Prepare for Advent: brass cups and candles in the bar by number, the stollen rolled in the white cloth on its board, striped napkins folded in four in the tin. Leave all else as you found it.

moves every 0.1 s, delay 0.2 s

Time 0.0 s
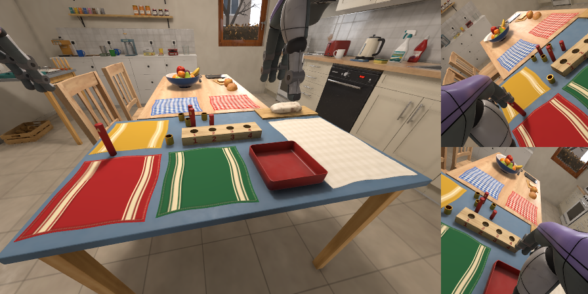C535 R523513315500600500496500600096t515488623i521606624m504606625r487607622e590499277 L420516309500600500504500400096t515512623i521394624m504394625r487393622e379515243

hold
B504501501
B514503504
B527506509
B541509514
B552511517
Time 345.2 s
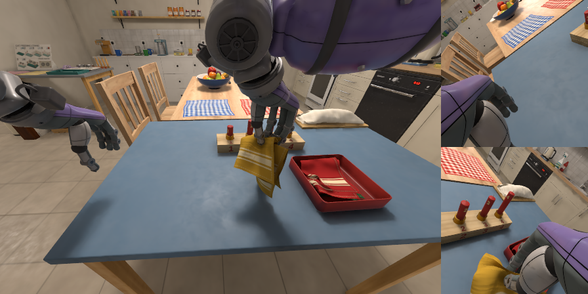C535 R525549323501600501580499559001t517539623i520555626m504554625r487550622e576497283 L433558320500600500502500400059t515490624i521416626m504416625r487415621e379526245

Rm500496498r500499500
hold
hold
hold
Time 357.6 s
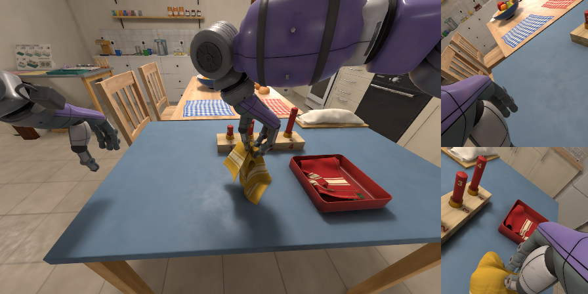C535 R519559328490599500599510505001t517539623i522555626m503554625r487549622e563503291 L433558320500600500502500400059t515490624i521416626m504416625r487415621e380526245

R498513500
R495515501500500499500
R492516502500500498500e490505504
R489516504500500498500e484505505
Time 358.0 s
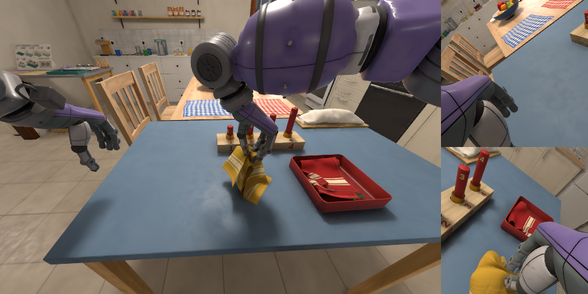C535 R518564328490599500599510505001t517539623i522555626m503554625r487549622e562506292 L433558320500600500502500400059t515490624i521416626m504416625r487415621e380526245

R489516504500500498500
R488516503501500497500
R489515502501500497500
R489516502500500497500
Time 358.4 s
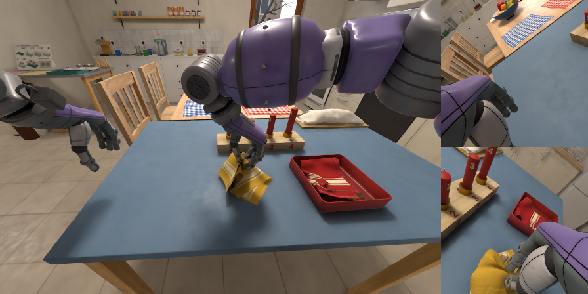C535 R514571330493600500600507505001t517539623i522555626m503554625r487549622e556508294 L433558320500600500502500400059t515490624i521416626m504416625r487415621e380526245

R490516502500500497500
R491517502501500497500
R493517501501500497500
R496516500500500498500
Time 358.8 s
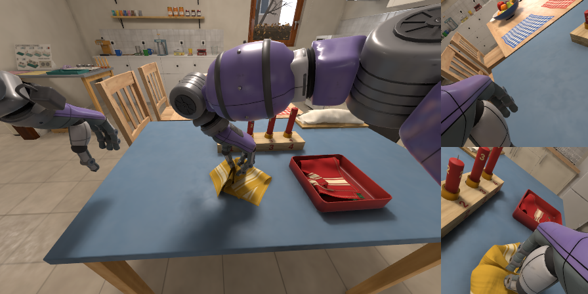C535 R510577330498600500600502505001t517539623i522555626m503554625r487549622e550512296 L433558320500600500502500400059t515490624i521416626m504416625r487415621e380526245

R498513500
R499510500500500499500
R499507500
R500504500
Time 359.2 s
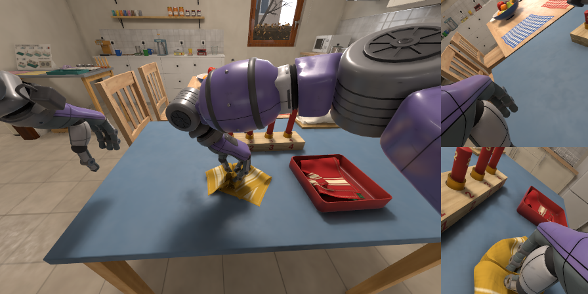C535 R509583331500600500600500505001t517539623i522555626m503554625r487549622e547516297 L433558320500600500502500400059t515490624i521416626m504416625r487415621e380526245

R500502500
hold
hold
hold
R500499500
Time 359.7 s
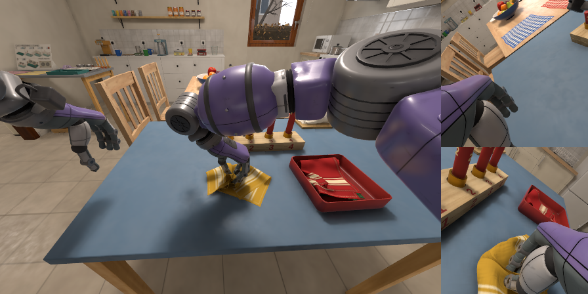C535 R509584331500600500600500505001t517539623i522555626m503554625r487549622e546516297 L433558320500600500502500400059t515490624i521416626m504416625r487415621e380526245

R500498500t499506498i499496498m501502500r500506501
R500498500t499492501i499509500m500512501r500513501
R500498500t498482501i500518500m500515500r500523500
R500497500t499479501i500518500m500514500r501517499
R500495500t499486500i500512500m500510500r501509499
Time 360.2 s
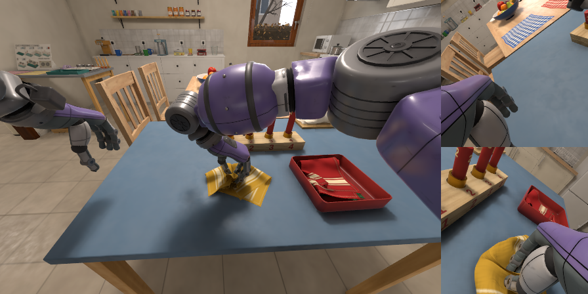C535 R509583330500600500600500505016t516532624i521563626m504564625r487562623e546516297 L433558320500600500502500400059t515490624i521416626m504416625r487415621e380526245

R500493500t500495500r500505499
R500491500
R500487500
R501484500
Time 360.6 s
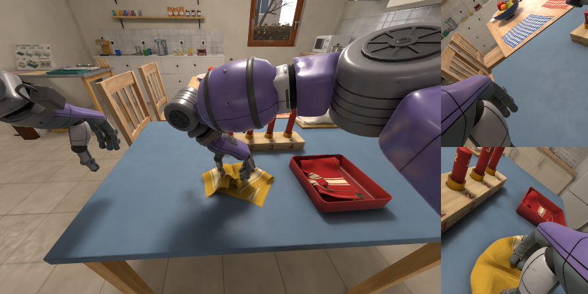C535 R509581330500600500600500505040t515519624i521574626m504574625r487574621e547514297 L433558320500600500502500400059t515490624i521416626m504416625r487415621e380526245

R502482500500497500500
R503482500500494499500
R506481500500490499500
R510482500500487500500
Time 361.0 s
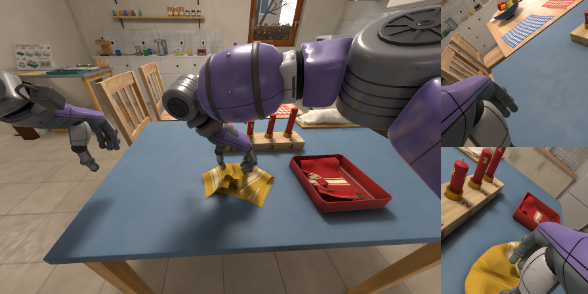C535 R509574331501600500600499509040t515519624i521574626m504574625r487574621e548511295 L433558320500600500502500400059t515490624i521416626m504416625r487415621e380526245

R515486501500484500500
R520489501500481500500e529485491
R523492502500480500500
R524494501500481500500
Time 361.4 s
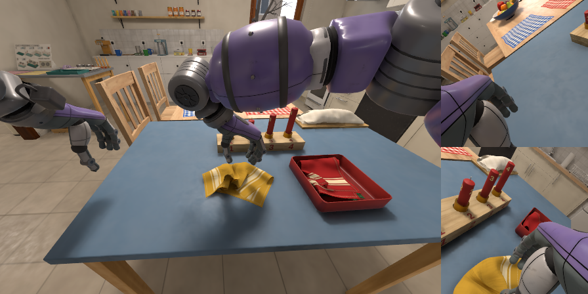C535 R515568331501600501595499530040t515519624i521574626m504574625r487574621e557505293 L433558320500600500502500400059t515490624i521416626m504416625r487415621e380526245

R522497501500482500500
R520499501500483500500
R515500501500486500500
R511500500500489500500
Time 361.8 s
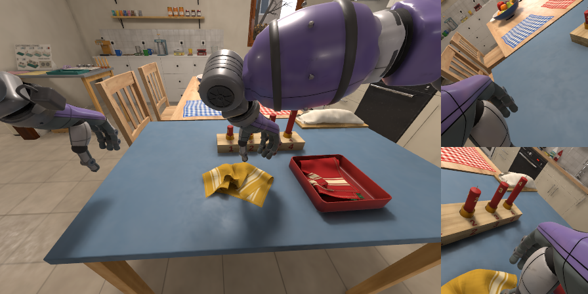C535 R524566331500600501584499554040t515519624i521574626m504574625r487574621e570503289 L433558320500600500502500400059t515490624i521416626m504416625r487415621e379526245

R506500500500494500500
hold
hold
hold
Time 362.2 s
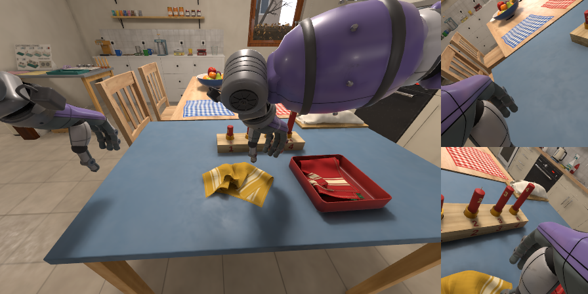C535 R527566331500600501578499562040t515519624i521574626m504574625r487574621e576503287 L433558320500600500502500400059t515490624i521416626m504416625r487415621e379526245

R499501499500497499500 L501500500t500493500i500505500m500505500r500506500
R497501498501494499500 L503501500501500500500t500488500i500511500m500511500r500511500
R496502496502491499500 L504502500t500498500i500501500m500501500r500506500
R495502495503488499500 L505502500501500500500t500494500i500502500m500501500r500505500
R493502493503486499500e508505499 L507503500502500500500t499500500i500503500m500502500
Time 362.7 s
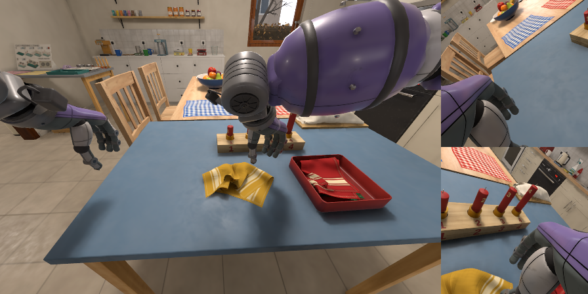C535 R526567331501600502573498568040t515519624i521574626m504574625r487574621e576503287 L434558320500600501502501400044t515482624i521423626m504423625r487423621e380526245

R492502493504484498500e510509500 L508503501t500497500m500505500r500504500
R492503493504483498500e509509500 L508504501502499500500t500497500i500505500m500505500
R492504492504482498500e511509499 L508504500502499500500m500501500
R492503492504482499500e513512499 L508503500502500500500t501490499i500506499m500502500
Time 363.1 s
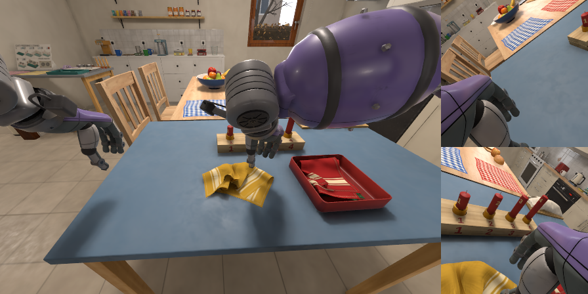C535 R523568328503600508556492582040t515519624i521574626m504574625r487574621e580506286 L437560321500600503503503400040t515481624i521426626m504425625r487427621e380526247

R492503492504483499500e513512499 L508503500502500500500t499500500i500501500m500501500
R492504493504483498500 L508503501502500500500t500501500
R492504493504482498500e511510498 L508504501502500500500m500501500
R494504493504482498500e513516498 L508504500502500500500i500499500
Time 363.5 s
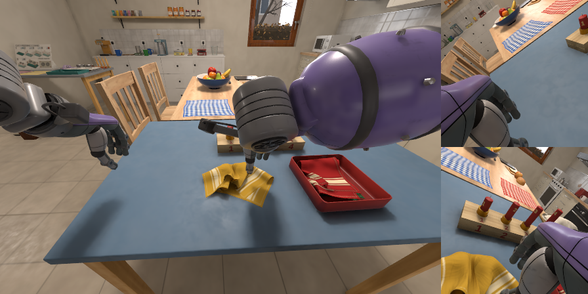C535 R520569325502599514535486593040t515519624i521574626m504574625r487574621e584510286 L441561321500600506503506400034t515477624i521429625m504427625r487427621e381526248

R495504494504483499500e515513496 L509504500502500500500
R495505495504483499500 L509503500502500500500
R495506495504483498500 L508503501502500500500
R495510494503487499500 L508504500502500500500
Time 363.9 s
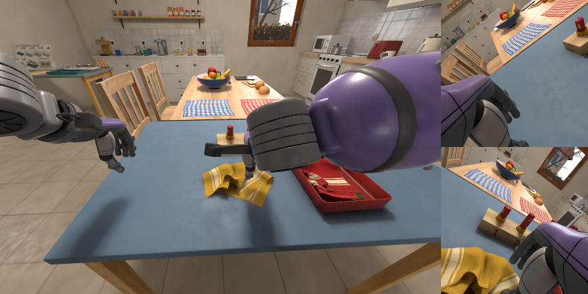C535 R517570323500598521510479597040t515519624i521574626m504574625r487574621e589514284 L444562321500600509503509400035t515478624i521428626m504428625r487427621e382526250

R494515494502491499500 L508504500
R495520495501496500500 L508504500502499500500
R496521497 L508503501
R499518499 L508503501502500500500
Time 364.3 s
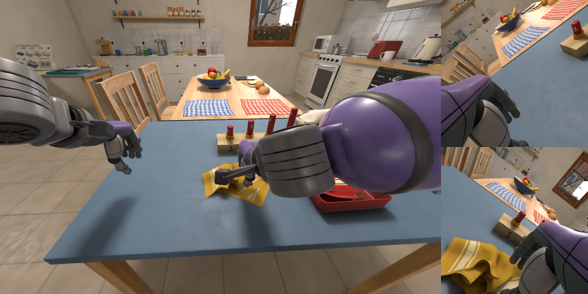C535 R515576321499597524496476597040t515519624i521574626m504574625r487574621e591518285 L447564321500599512504512401035t515478624i521428626m504428625r487427621e383526253

R500513500500500500500 L508503501502500500500
R500510500 L508504500502500500500
R500508500 L508504500502500500500
R502505499 L508504500502500500500
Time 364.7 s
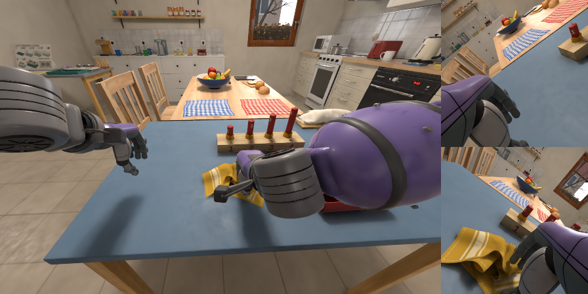C535 R515582321499597524496476597040t515519624i521574626m504574625r487574621e590522286 L451565322500599514504514401035t515478624i521428626m504428625r487427621e384526255

R505502498 L508503501
R509501497 L508503501502500500500
R513501497 L508503501
R516501497t499498500 L508504500502500500500
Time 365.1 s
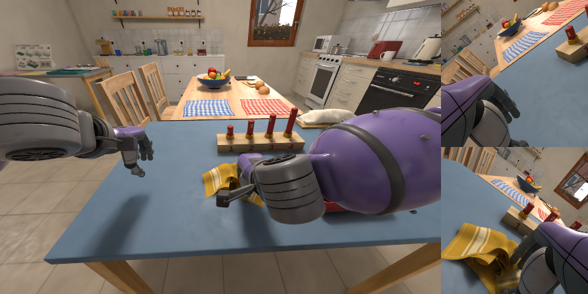C535 R517583320499597524496476597038t516521624i521574626m504574625r487574621e592523285 L454567322500599517504517402035t515478624i521428626m504428625r487427621e386527258

R518501497 L508504500502500501500
R519501498t498497500e518499485 L509504500502499500500
R520501499 L509503501502499500500
R520501501 L508503501502500500500
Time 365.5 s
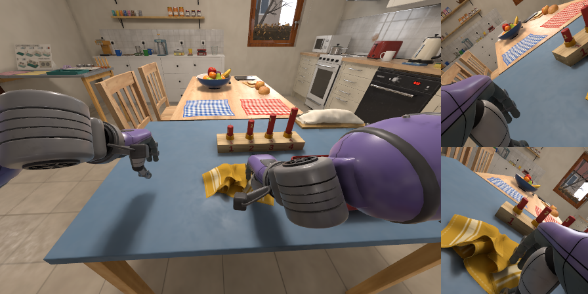C535 R523583319498597524496476597038t516521624i521574626m504574625r487574621e599523280 L457568322499598520504520402035t515478624i521428626m504428625r487427621e388527261

R520501502t498497501 L508504500502500500500
R519501503 L507504500502500500500e505499506
R518501504 L507503501e505497506
R516501504 L506502501501500500500
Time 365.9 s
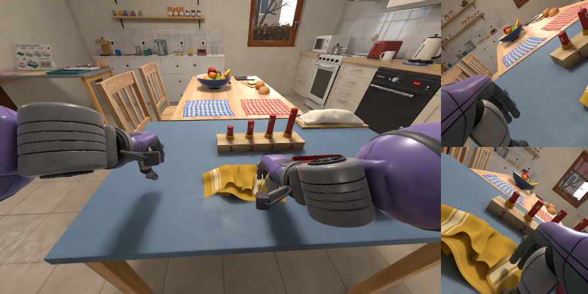C535 R531583319498597524496476597040t515519625i521574626m504574625r487574621e606525273 L461570322499597522505522403035t515478624i521428626m504428625r487427621e389528264

R514502504 L505502501
R510502503t499498500 L504502500501500500500
R507502503 L503501500
hold
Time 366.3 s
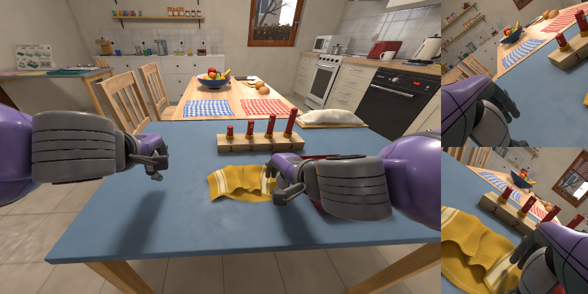C535 R536583321498597524496476597040t515519625i521574626m504574625r487574621e611526268 L463571323499597524505524403035t515478624i521428626m504428625r487427621e391528266

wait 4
Rt499499499 L500500501
hold
hold
hold
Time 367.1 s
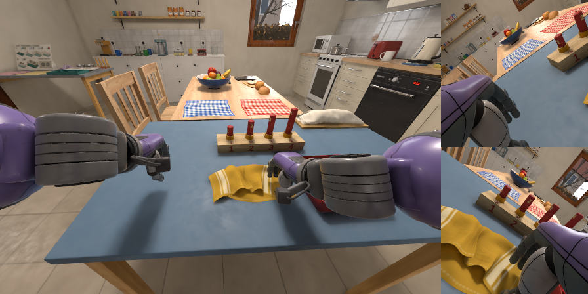C535 R537583321498597524496476597040t515519624i521574626m504574625r487574621e611526267 L463571323499597524505524403035t515478624i521428626m504428625r487427621e391528266

L505501500
L511502499500502500500
Rt499500501 L518502499501503500500
L522502499501504500500
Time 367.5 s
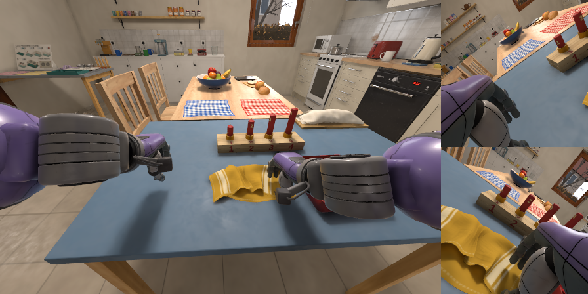C535 R537584321498597524496476597040t515519624i521574626m504574625r487574621e611526267 L465571323499597524504524403035t515478624i521428626m504428625r487427621e393528268

L527502498500505500500
L530503498500505500500e522497520
L533503498500506500500e525497521
L534503498501506500500e524498520
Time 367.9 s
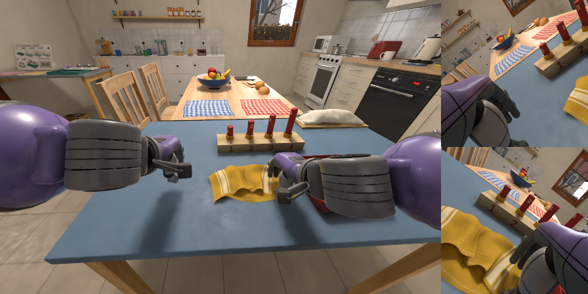C535 R537583321499597524496476597040t515519624i521574626m504574625r487574621e611526267 L476572322501597525497525403035t515478624i521428626m504428625r487427621e399528275

L533502497501506500500e523499518
L533504497501506500500e526501518
L530508498500506500500e522503515
L527512498500505500500e522507514
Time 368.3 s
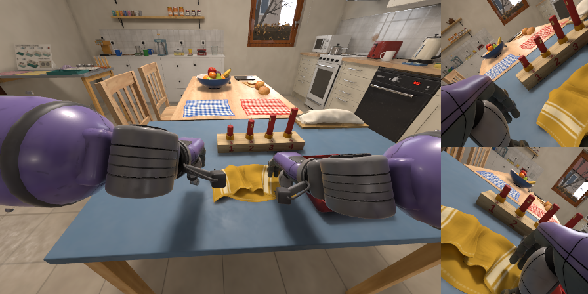C535 R537583321498597524496476597040t515519624i521574626m504574625r487574621e611526267 L489573321503597526489526404035t515478624i521428626m504428625r487427621e409527282

L519515499e515507510
Rt500499500 L512519499500502500500
L505516500
L501514500
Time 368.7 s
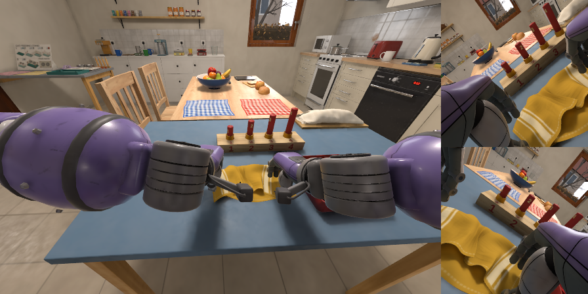C535 R537583321498597524496476597040t515519624i521574626m504574625r487574621e611526267 L498579320504597526484526405035t515478624i521428626m504428625r487427621e416530287

L500511500
L500508501
L498505500
L496502500
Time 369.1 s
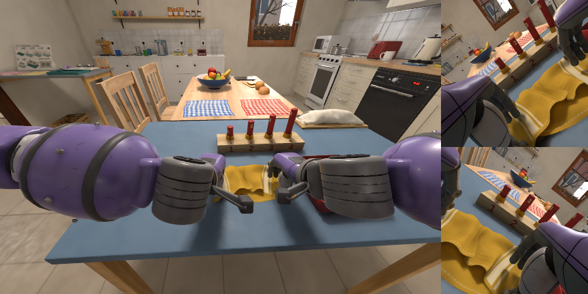C535 R537584321499597524496476597040t514519624i521574626m504574625r487574621e611526267 L498584320504597526484526405035t515478624i521428626m504428625r487427621e417533287

L491502500500499500500
L487502500500498500500t499502501
Rt501499501 L484502500500497500500t498503501
L483502500500497500500e488498493
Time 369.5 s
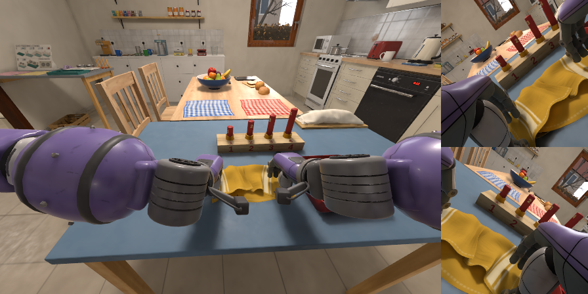C535 R537584321498597524496476597040t515520624i521574626m504574625r487574621e611526267 L495584320504597526485526405033t516476624i521428626m504428625r487427621e414534286

Rt501498500 L482502500500497500500t498505501
L481502500t497505501
L482502501500498501500t497506501
L482502501500498501500
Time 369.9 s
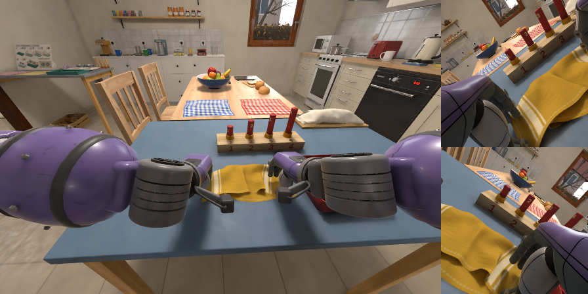C535 R537583321498597524496476597040t515519624i521574626m504574625r487574621e611526267 L488583320504597526489526404034t516477624i521428626m504428625r487427621e408533282

L484502501500497500500t497505500
L486503500500497500500t497505500
L489503500t497505500
R500501500 L491503500t497505500
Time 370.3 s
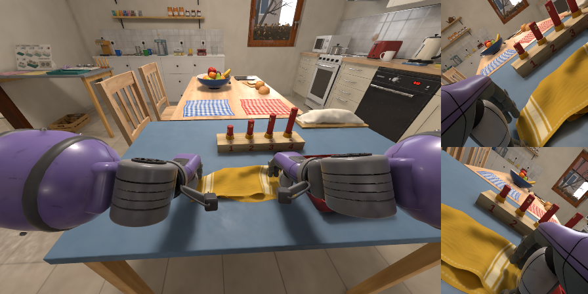C535 R537583321499597524496476597040t515519624i521574626m504574625r487574621e611526267 L482583320503597526492526404035t515478624i521428626m504428625r487427621e404533279

hold
L497503500
hold
hold
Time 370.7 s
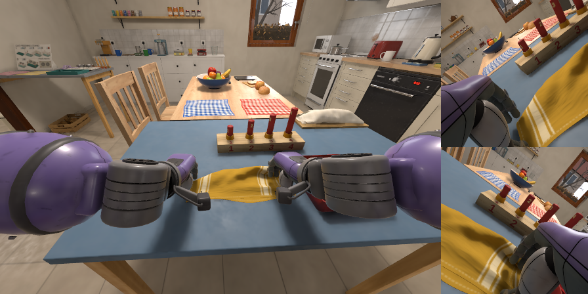C535 R537583321498597524496476597040t516519624i521574626m504574625r487574621e611526267 L480583320502597526493526404036t515479624i521428626m504428625r487427621e402533278

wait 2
L499502499
Rt499498501 L500502497
L501502493499500501500t497505501e500497501
L501503490498500501500e500496501
L501503488497500500500
L502503486497500500500
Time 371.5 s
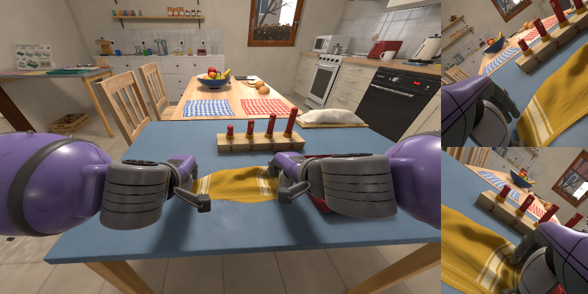C535 R537583321498597524496476597040t515519625i521574626m504574625r487574621e611526267 L480583318502597525493525404036t514479624i521428626m504428625r487427621e402532278

Rt499498500 L502503485
L502503485497501501500t500506501
L502503487
L502503489497500501500t501507501
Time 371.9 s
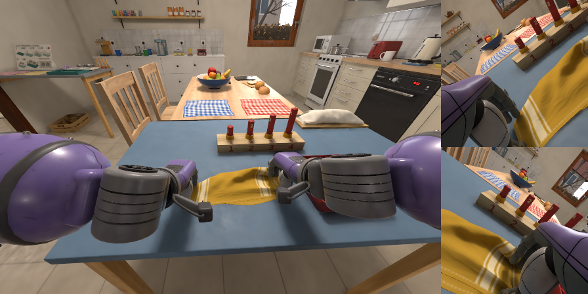C535 R537583321498597524496476597040t515520625i521574626m504574625r487574621e611526267 L481584313502597522493523403034t513477624i521428626m504428625r487427621e403533278

L502503492
L501502495499500500500t501508500
L501502497t502508500
Rt498498500 L500503498
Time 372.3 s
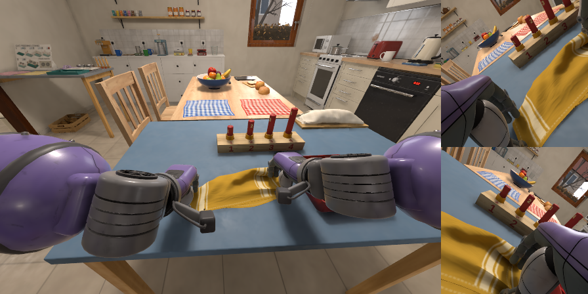C535 R537583321498597524496476597040t515519625i521574626m504574625r487574621e611526267 L482584309501598519493519402035t514478625i521428626m504428625r487427621e404533279

hold
Lt501505501
L500502499t501507501i500498500m500498500r500498500
R500499501499499500500 L500499499499499500500
R500495501498499500500 L500496499499498500500
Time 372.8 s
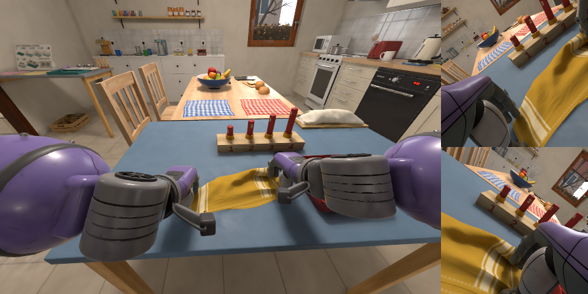C535 R537583321498597524496476597040t515519625i521574626m504574625r487574621e611526267 L482584309502598519493519402037t514480624i521428626m504428625r487427621e404533279

R500490501497498500500t499498499 L500491500498496500500t501505500e506491503
R500487501496497499500t501500500 L501487501497495500500t500499500e505486503
R498486501495496499500t501501500e500496498 L502487501496494500500t500495500
R495486501494496499500e499497501 L503488501496493500500
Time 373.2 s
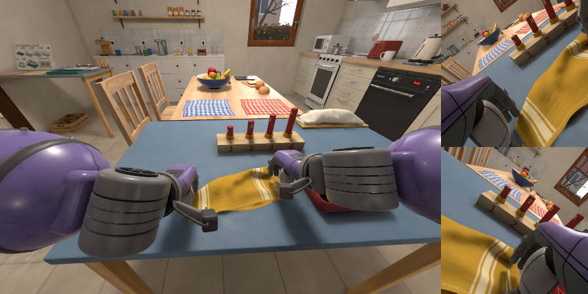C535 R537581321498598520494479598041t514518624i521574626m504574625r487574621e612524265 L482581308501599517497517401046t516487625i521426626m504426625r487425621e405530280

R491493499492495499500t501501500e495499506 L503494501495492500500t499496500
R487496500492494499500e491496510 L504496501495491500500
R485500500493494499500e490497512 L504500501495491500500
R486501500493494499500e490500512 L504502501495491500500
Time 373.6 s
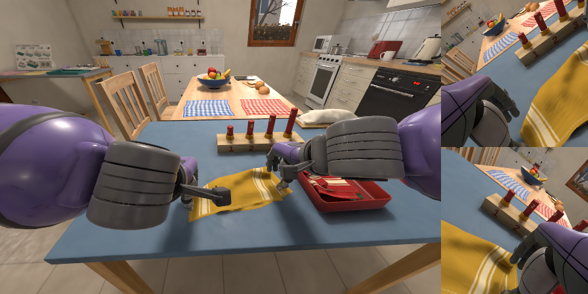C535 R535576321499599511487489599041t515519624i521574626m504574625r487574621e610523268 L483578309500599511507511401041t515482625i521426626m504426625r487425621e410527283

R488505499494495499500 L504503501495492499500
R490509499496496500500 L504505501496492499500
R494511499498498500500 L503508501
R498512500 L502512500499498500500
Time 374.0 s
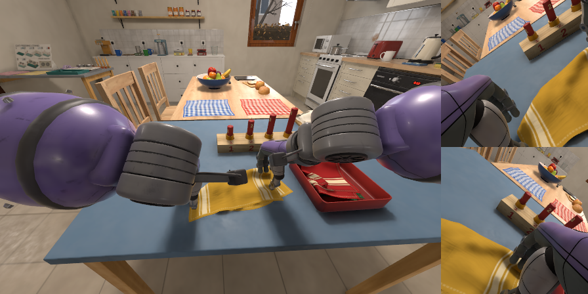C535 R529578320500600502479498598040t515519624i521574626m504574625r487574621e607523272 L485578309500600503519503402040t515481625i521426626m504426625r487425621e415527286

R500511500 L501512500
R500509500 L500510500
R500508500 L500507500
R500508500 L500507500
